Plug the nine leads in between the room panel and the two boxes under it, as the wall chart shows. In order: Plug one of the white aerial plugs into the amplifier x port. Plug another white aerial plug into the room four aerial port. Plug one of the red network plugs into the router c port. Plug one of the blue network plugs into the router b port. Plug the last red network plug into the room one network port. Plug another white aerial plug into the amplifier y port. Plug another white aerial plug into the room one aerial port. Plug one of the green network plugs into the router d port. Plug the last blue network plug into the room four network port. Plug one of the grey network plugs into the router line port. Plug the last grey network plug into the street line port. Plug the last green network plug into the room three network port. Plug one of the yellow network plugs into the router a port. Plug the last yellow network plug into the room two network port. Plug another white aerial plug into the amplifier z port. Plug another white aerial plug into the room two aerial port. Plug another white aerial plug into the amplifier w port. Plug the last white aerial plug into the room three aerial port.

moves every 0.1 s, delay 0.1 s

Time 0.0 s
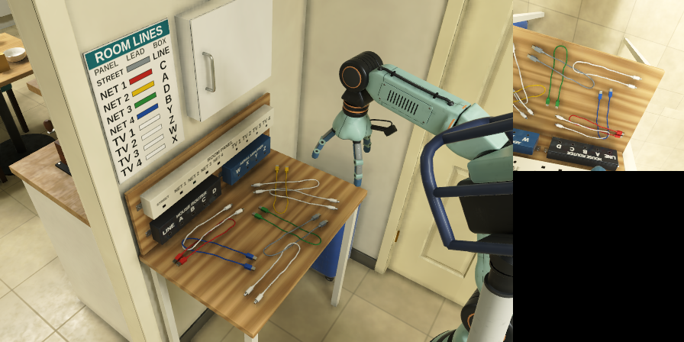C541 R558679467500600500424500435142t500418647i571541647m429541647e618635406

hold
R500496500
R500488500e500489500
R500482500e501478499
R499480502e502473498
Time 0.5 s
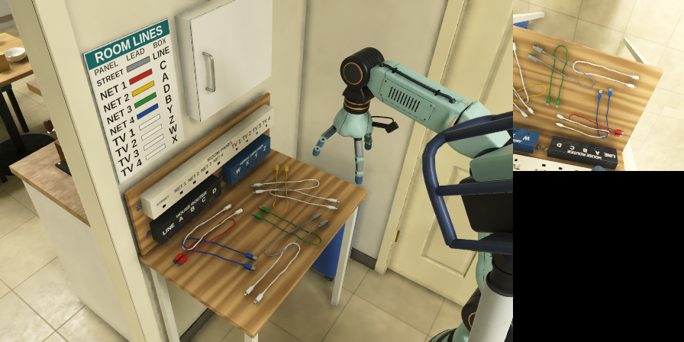C541 R558673466500600500424500436142t500418647i571541647m429541647e618630406

R498489502e501480499
R500496500
R501501498
hold
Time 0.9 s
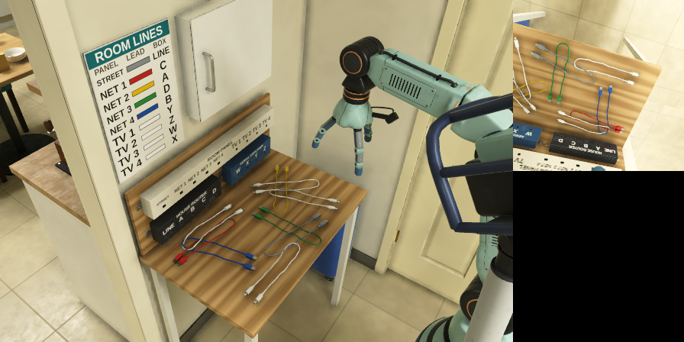C541 R557671467501600500424500436142t500418647i571541647m429541647e618624406

hold
hold
hold
B505498502
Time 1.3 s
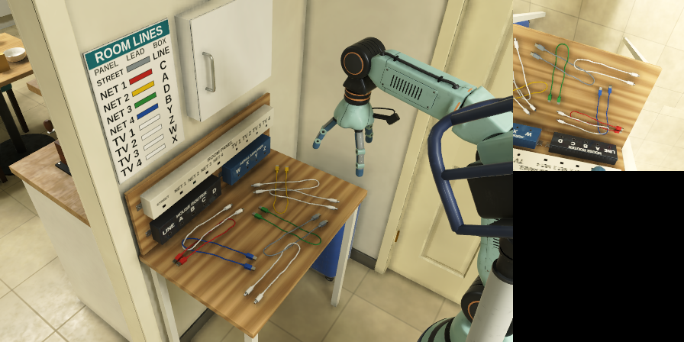C541 R558671467501600500424500436142t500418647i571541647m429541647e618625406

R501500499 B514494507
B526490512
B537486517
B545483521
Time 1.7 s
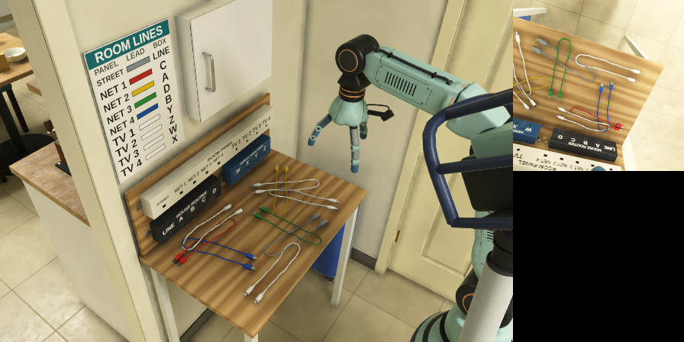C541 R552670474500600500426500433142t500418647i571541647m429541647e614625416

B551481524
B557480527
B559479528
B561478528
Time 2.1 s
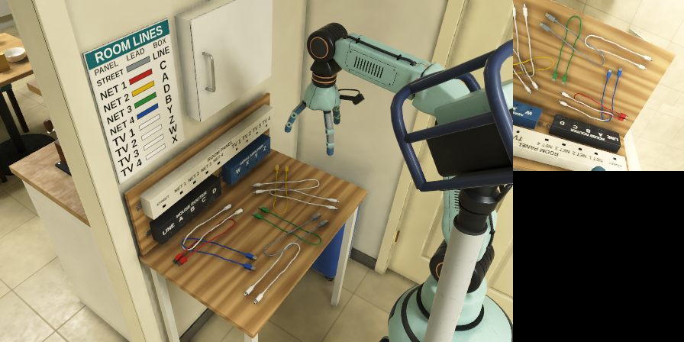C541 R536671492500600500431500427142t500418647i571541647m429541647e603625438

B560478528
B557479527
B550481524
B542484520
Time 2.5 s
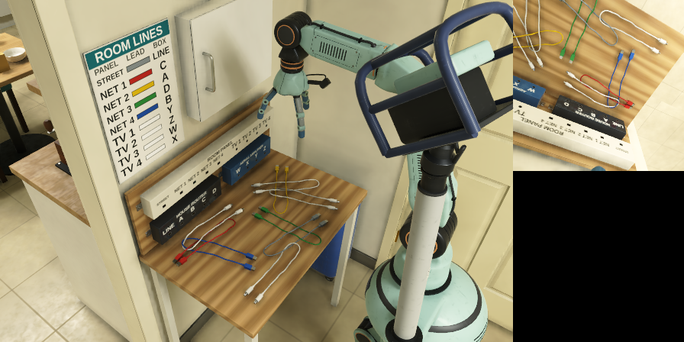C541 R519671509501600500437500422142t500418647i571541647m429541647e590625461

B534487516
B525491512
B513495506
hold
